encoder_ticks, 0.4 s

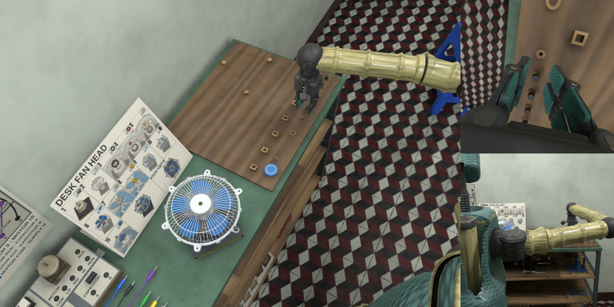R joints 98 65 85 96 -87 -92 -68, 752 -463 67, 0 -1 -100, 99 15 0, 32. Torso joints 559. Base. Camera 246 274 1201, 43 -30 -85, -71 -70 -11
3158,2785,3011,3140,1059,1007,1279,32,559,0,0,2048

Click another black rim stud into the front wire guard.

3131,2784,3014,3141,1045,1026,1281,26,560,0,0,2048
